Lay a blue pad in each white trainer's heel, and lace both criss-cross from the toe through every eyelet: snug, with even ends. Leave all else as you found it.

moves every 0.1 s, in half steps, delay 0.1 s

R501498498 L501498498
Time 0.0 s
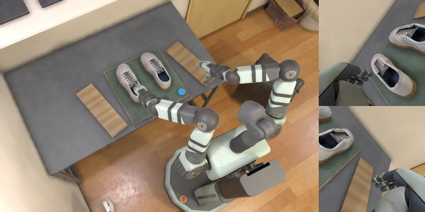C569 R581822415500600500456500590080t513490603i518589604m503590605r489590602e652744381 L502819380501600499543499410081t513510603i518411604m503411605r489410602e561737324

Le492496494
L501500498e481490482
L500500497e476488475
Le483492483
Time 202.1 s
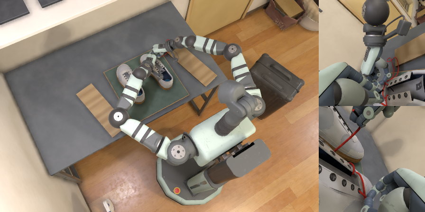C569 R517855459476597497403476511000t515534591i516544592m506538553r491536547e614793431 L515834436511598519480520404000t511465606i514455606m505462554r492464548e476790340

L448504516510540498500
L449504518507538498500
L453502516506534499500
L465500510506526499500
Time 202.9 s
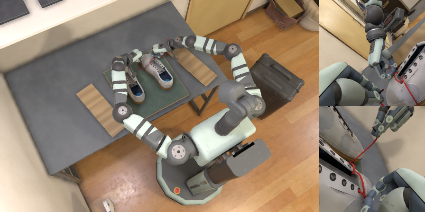C569 R517855459476597497403476511000t515534591i516544592m506538553r491536547e614793431 L497834443522595522441531425000t511465606i514455606m505462554r492464548e480790346

hold
hold
hold
hold
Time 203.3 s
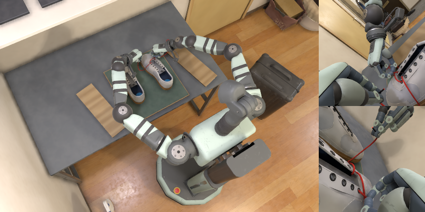C569 R517855459476597497403476511000t515534591i516544592m506538553r491536547e614793431 L497834443522595522441531425000t511465606i514455606m505462554r492464548e480790346

hold
hold
hold
hold
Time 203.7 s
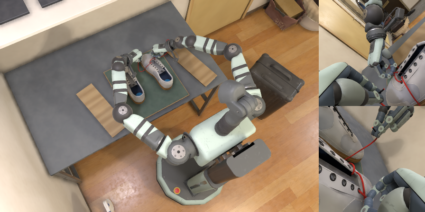C569 R517855459476597497403476511000t515534591i516544592m506538553r491536547e614793431 L497834443522595522441531425000t511465606i514455606m505462554r492464548e480790347

hold
hold
Rt501506496i501495496m500499501r500500501 L501498498500502500500
Rt500499498i500502498m500499504r500499504
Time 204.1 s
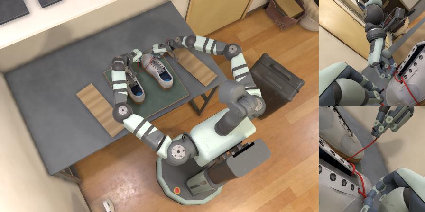C569 R517855459476597497403476511000t515534591i516544592m506538553r491536547e614793431 L497834443522595522441531425000t511465606i514455606m505462554r492464548e480790346

Rt500493499i499508499m500499508r500497506
Rt500491500i499510500m499499508r500499505
Rr500500505
Rr500500504
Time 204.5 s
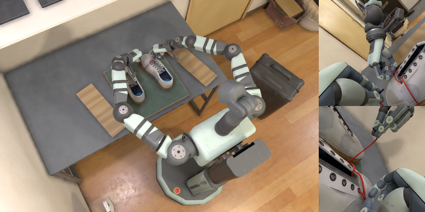C569 R517855459476597497403476511002t515529590i515550591m506536560r492534552e614793431 L497834443522595521440531426000t511465606i514455606m505462554r492464548e480790347

Ri500501500
hold
R501490498
R501478498
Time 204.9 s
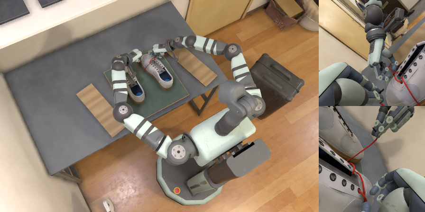C569 R517855459476597497403476511007t515525591i515554592m505536562r492534556e614793431 L497834443522595522441531426000t511465606i514455606m505462554r492464548e480790347

R502466494501504498500e498488499
R502462491501510496500
R500460484502520494500
R499464476505530491500 L503498497
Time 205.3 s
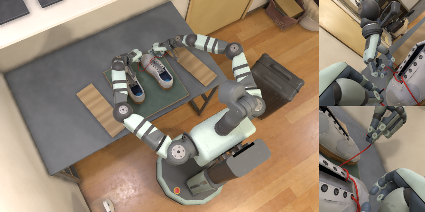C569 R517850458477597498403478513008t515525591i515554591m505536562r492534556e615790431 L497835443522595522441530426000t511465606i514455606m505462554r492464548e480790347

R499466470506536489500
R497466469505538488500
R496466471503538490500
R496468471503536490500
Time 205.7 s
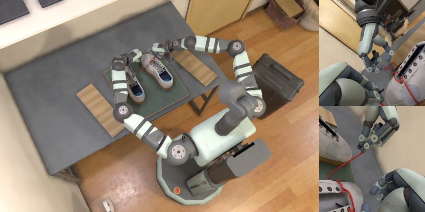C569 R517843453484599505408484536008t515525591i515554591m505536562r492534556e614782430 L497834443522595522441531426000t511465606i514455606m505462554r492464548e480790347

R498474477503530490500
R498480483504520493500
R500488490503512497500
Re493506499
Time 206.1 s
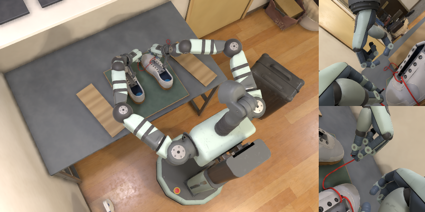C569 R516837449492599510417488554008t515525591i515554591m505536562r492534556e607775426 L497834443522595522441531426000t511465606i514455606m505462554r492464548e480790347

hold
hold
hold
hold
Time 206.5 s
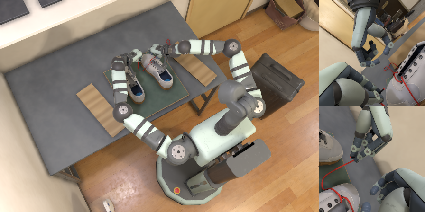C569 R516837449493599511418488556008t515525591i515554591m505536562r492534556e607776426 L497834443522595522441531426000t511465606i514455606m505462554r492464548e480790347

hold
Rt500499502i499502503
Rt500492508i498510510
Rt500479513i497523513
Rt501470511i499527509
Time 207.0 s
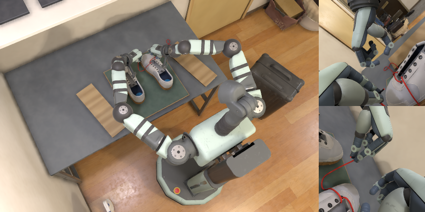C569 R516837449493599511418488556009t515524592i514555593m505536562r492534556e607776426 L497834443522595522441531426000t511465606i514455606m505462554r492464548e480790347

Rt500474505i500522503
Rt498485500i501513499
Rt497493499
Rt498497499
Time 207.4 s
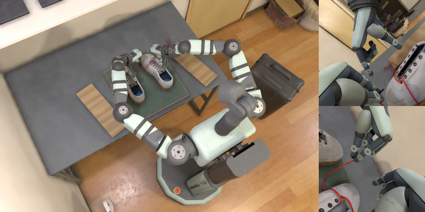C569 R516837449493599511418488556058t514492604i513588604m505536562r492534556e607776426 L497834443522595522441531426000t511465606i514455606m505462554r492464548e480790347

hold
Rt500501500
Rt500505501i500496501
R501500498501504498500t500508501i500493501
R501504498500508497500t500510501i500490501
R501506498501512496500t500511500i500490500
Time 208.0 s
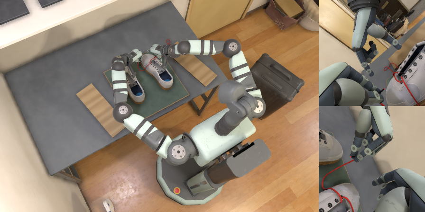C569 R516837449494599511419489557051t513496604i513583605m505536562r492534556e606776426 L497834443522595522441531426000t511465606i514455606m505462554r492464548e480790347

R501508498502518494500t500511500i500490500
R501510498504522495500t500511500i500490500
R501512498504524493500t500511500i500489500
R501514498504524493500t500511500i500489500
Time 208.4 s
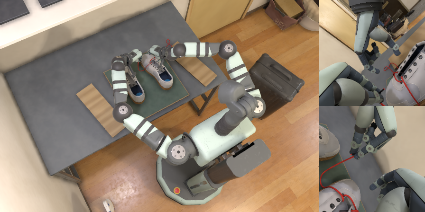C569 R516840449499599513426491567031t513509605i513570605m505536562r492534556e601775423 L497834443522595522441531426000t511465606i514455606m505462554r492464548e480790347

R501514496504522493500t500509500i500489500
R503514497502520494500t500508500i500489500
R501512498501514496500t500509500i500490500
R503512500501510498500t500503500i500495500
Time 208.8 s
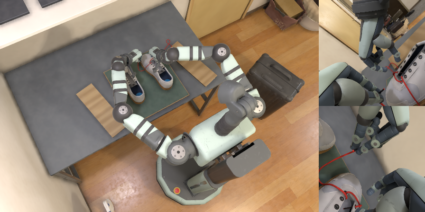C569 R516842448505599514436493577016t513519605i513559605m505536562r492534556e593776419 L497834443522595522441531426000t511465606i514455606m505462554r492464548e480790347

R503512500t500504500i500496500
R503510500t500501499
R503508500t500506498i500494498m500500499r500500498
R504508498t500502500i500499500m500500501r500500499
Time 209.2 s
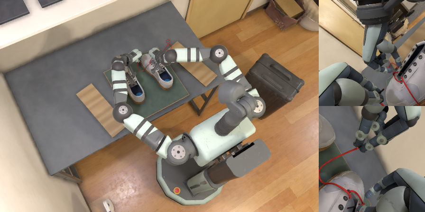C569 R516845449507599514440493579007t513524604i513552605m505536562r492534556e591778418 L497834443522595522441531426000t511465606i514455606m505462554r492464548e480790347

R504508498t500501500i500498500
R503506500t500504499i500496499m500500499r500500499
Rt500500501i500501500m500501500r500500501
R501500498t500499501
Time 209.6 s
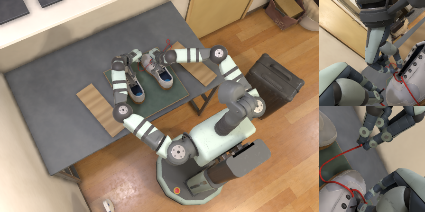C569 R516847449507599514439493579001t513528603i513548604m505536561r492534554e591778419 L497834443522595522441531426000t511465606i514455606m505462554r492464548e480790347

hold
hold
R503500497503498497500t500502500
R503500497506496492500
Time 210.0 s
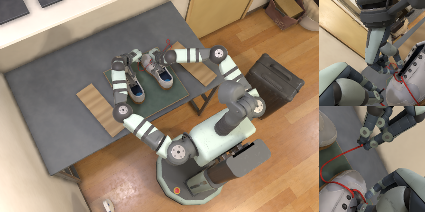C569 R516847449507599514439493579005t513526605i513551605m505537562r492534556e591779419 L497834443522595522441531426000t511465606i514455606m505462554r492464548e480790347

R501502496511490483500t500507498i500496499m500500499r500500499
R499504492515486479500t500501500i500500501m500499500r501500500
R499506492518484476500t500501500i500501500r501500500
R499508492519482474500t500504499i500497499m500500499r500500499
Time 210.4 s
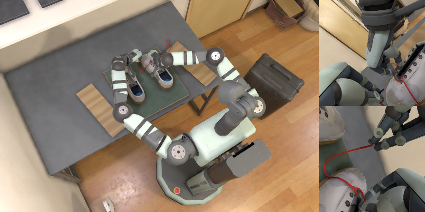C569 R516848448517596523433494574000t513530604i513550605m505537562r492534555e587778415 L497834443522595522441531426000t511465606i514455606m505462554r492464548e480790347

R501508493519482474500t500499500i500499500m500500501r499500500
R502510494518484478500e474514481
R504510498513490485500m500500501
R503512500506494492500
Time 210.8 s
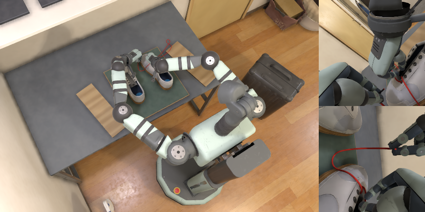C569 R516850447530588538424498565000t513530604i513550605m505536563r491534555e581779410 L497834442522595522441531426000t511465606i514455606m505462554r492464548e480790347

R506512502503498497500
R507510504
R507510504
R507510504
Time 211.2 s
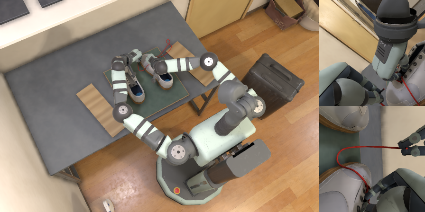C569 R516852448531586540423499564001t513529604i513550605m505536563r491534555e579781410 L497834443522595522441531426000t511465606i514455606m505462554r492464548e480790347

R506510502
R506510502
hold
hold
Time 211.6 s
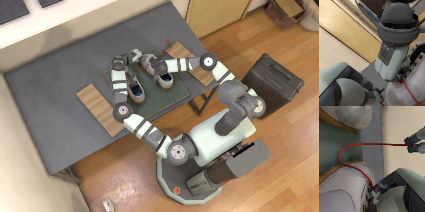C569 R517854449531586540423499564001t513529604i513550605m505536563r491534555e580782411 L497834443522595522441531426000t511465606i514455606m505462554r492464548e480790347

hold
R503500500t500503500i500497500
Rt500504500i500495500
Rt500504500
Rt500504500i501494499
R506502499t500504500i501493499
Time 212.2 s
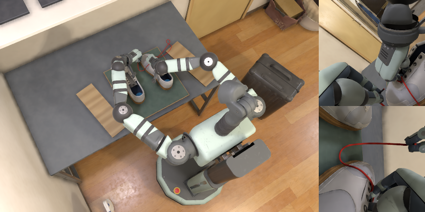C569 R517855449531586540423499564000t512532604i513547606m505536563r491534555e580782411 L497834443522595522441531426000t511465606i514455606m505462554r492464548e480790347

Rt500504500
Rt500505500i501494498
Rt500506500i501493498
Rt500507499
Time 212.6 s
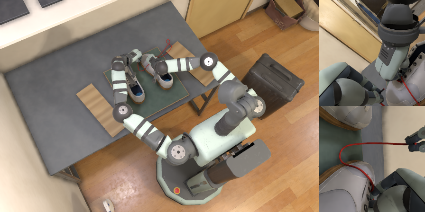C569 R517855449531586540423498564000t512534605i514546606m505536563r491534555e580782411 L497834443522595522441531426000t511465606i514455606m505462554r492464548e480790347

Rt501506498m500500499
Rt501512496i502487495m500500497r500500498
hold
Ri502488496m500500497r500500497
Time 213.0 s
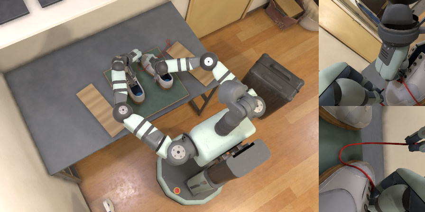C569 R517855449531586540423498564000t512535606i514545606m505537561r491534555e580782411 L497834443522595522441531426000t511465606i514455606m505462554r492464548e480790347

Rm500500497
Rr500500498
Rm500500497r500500498
Rr500500498
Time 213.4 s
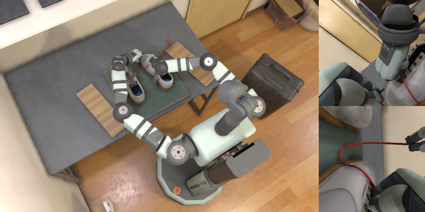C569 R517855449531586540423498564000t512536605i514543606m505537558r491534552e580782411 L497834443522595522441531426000t511465606i514455606m505462554r492464548e480790347

Rm500500498r500500498
R503500497499498502500m500501498r500501498
R503498497495498503500
R503496497488498508500
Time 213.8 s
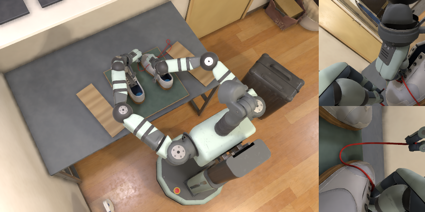C569 R517855449530587540422498563000t512536605i514543606m505537555r491534549e580782411 L497834443522595522441531426000t511465606i514455606m505462554r492464548e480790347

R501494498483498514500r500501499
R501492498479496519500
R503488497475496521500
R503486497474494522500
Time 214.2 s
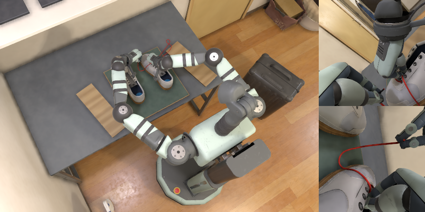C569 R516854448522593531422498562000t511536605i514543605m505538554r491535548e586780416 L497834443522595522441531426000t511465606i514455606m505462554r492464548e480790347

R504486498474492522500t502510497i502491497
R504484501475488521500t501508498i501493498m500500501r500500501
R504482501477486522500m500499502r500499502
R503480500480484525500e560518531
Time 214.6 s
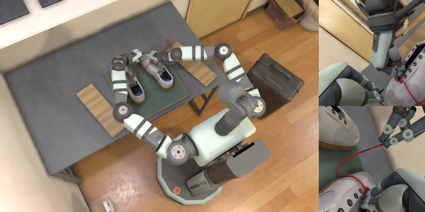C569 R516851448504599512418497557000t512536606i514543605m505538555r491536548e598780423 L497834443522595522441531426000t511465606i514455606m505462554r492464548e480790347

R503480500482486524500e558522527
R504482501483488520500m500500501r500500501
R503486500489492514500
R503492500494496508500
